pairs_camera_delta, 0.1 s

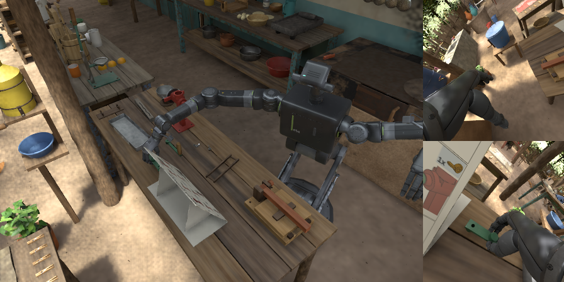R -315 105 1576, 5 74 67, -81 43 -41, 18, tips 15 30 124, 24 63 125, 6 63 125, -10 41 57, -21 41 52. L 650 136 955, 5 74 67, 62 -55 56, 96, tips 15 12 123, 21 -106 124, 4 -106 125, -13 -107 122, -28 -104 102. Base. Camera 1171, -5 -74 -67

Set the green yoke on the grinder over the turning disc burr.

R: position x=+19 y=-24 z=-27 rotation rx=-2.1 ry=+5.7 rz=-0.4 grip=-15 thumb thumb_x=+3 thumb_y=+25 thumb_z=-10 index index_x=-2 index_y=-13 index_z=-5 middle middle_x=+0 middle_y=-13 middle_z=-5 ring ring_x=-1 ring_y=+1 ring_z=-1 little little_x=+0 little_y=+1 little_z=-2 | L: position x=+0 y=+0 z=+0 rotation rx=+0.0 ry=-0.1 rz=+0.1 thumb thumb_x=+0 thumb_y=+0 thumb_z=+0
